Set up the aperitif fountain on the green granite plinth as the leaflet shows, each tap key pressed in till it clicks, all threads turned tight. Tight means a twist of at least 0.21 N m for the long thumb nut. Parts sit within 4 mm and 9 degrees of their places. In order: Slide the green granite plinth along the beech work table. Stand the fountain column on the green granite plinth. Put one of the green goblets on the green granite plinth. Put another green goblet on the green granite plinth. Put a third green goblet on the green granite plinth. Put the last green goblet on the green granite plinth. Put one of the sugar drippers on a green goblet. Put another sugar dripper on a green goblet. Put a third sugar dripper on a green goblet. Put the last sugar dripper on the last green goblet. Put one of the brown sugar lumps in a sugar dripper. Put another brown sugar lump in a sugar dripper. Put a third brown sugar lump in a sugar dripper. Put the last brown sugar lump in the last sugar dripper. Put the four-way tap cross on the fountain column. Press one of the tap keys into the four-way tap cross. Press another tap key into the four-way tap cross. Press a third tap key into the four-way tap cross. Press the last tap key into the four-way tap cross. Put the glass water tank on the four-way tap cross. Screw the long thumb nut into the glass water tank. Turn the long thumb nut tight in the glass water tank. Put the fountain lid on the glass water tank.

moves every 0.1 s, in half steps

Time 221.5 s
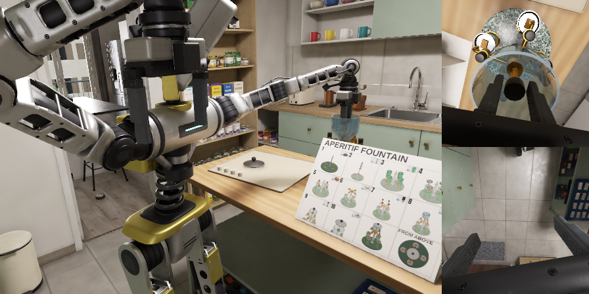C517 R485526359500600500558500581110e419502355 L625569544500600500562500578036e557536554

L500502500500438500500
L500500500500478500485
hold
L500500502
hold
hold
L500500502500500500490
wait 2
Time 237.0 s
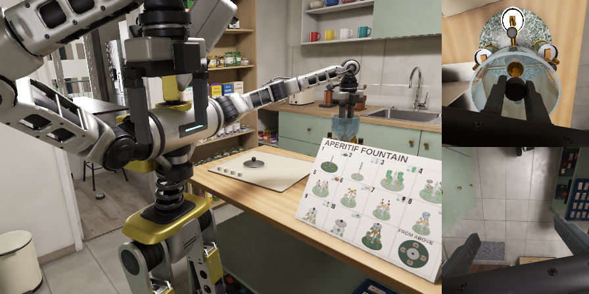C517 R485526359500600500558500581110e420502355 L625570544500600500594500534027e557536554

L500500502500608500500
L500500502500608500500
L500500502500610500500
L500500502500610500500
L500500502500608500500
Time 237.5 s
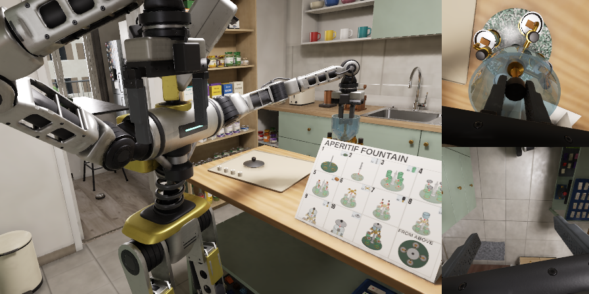C517 R485526359500600500558500581110e420502355 L625570544500600500570500429027e557536554

L500500502500608500500
L500500502500608500500
L500500502500610500500e496494502
L500500502500610500500
L500500502500608500500
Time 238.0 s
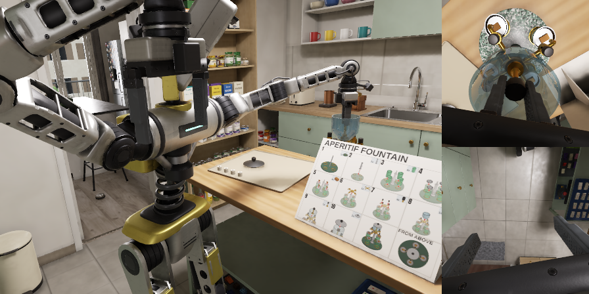C517 R485526359500600500558500581110e420502355 L625570544500600500486500401027e556536554

L500500502500608500500
L500500502500610500500
L500500502500610500500
L500500502500608500500
L500500502500608500500
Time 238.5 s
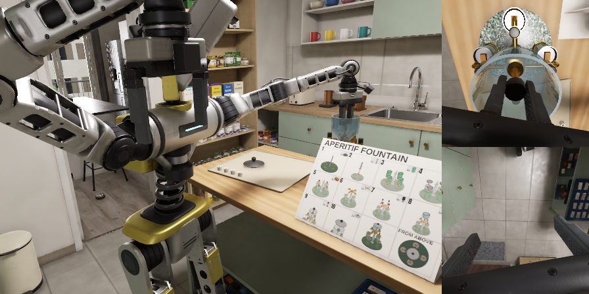C517 R485526359500600500558500581110e420502355 L625570544500600500405500470027e557536554

L500500502500610500500
L500500502500610500500
L500500502500608500500e500494500
L500500502500608500500
L500500502500608500500
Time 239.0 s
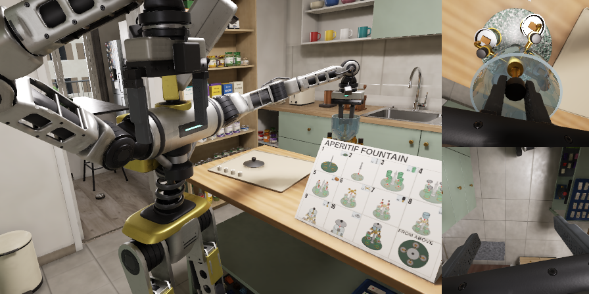C517 R485526359500600500558500581110e419501355 L625570544500600500425500566027e557536554

L500500502500608500500
L500500502500610500500
L500500502500602500510
L500500502500564500509
hold
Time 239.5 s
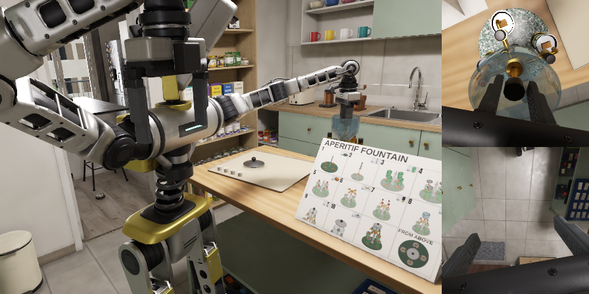C517 R485526359500600500558500581110e419501355 L625570544500600500495500600036e557536554

hold
L500500498500500500500
hold
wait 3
L500500500500452500500
L500500500500404500500
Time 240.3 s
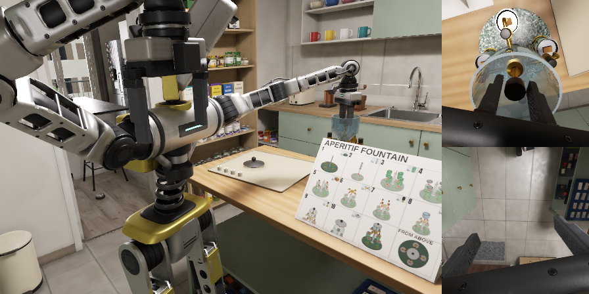C517 R485526359500600500558500581110e419501355 L625570544500600500471500596036e557536554

L500500500500388500500e500494500
L500500500500386500500
L500498500500386500500
L500500502500386500500
L502500500500386500500
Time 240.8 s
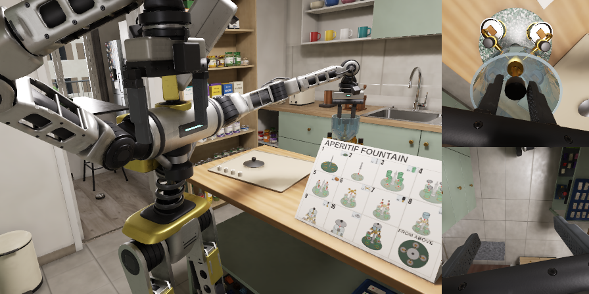C517 R485526359500600500558500581110e419501355 L625570544500600500402500519036e557536554

L500500500500386500500
L500500500500386500500
L500500500500386500500
L500500500500386500500e496496502
L500500500500386500500
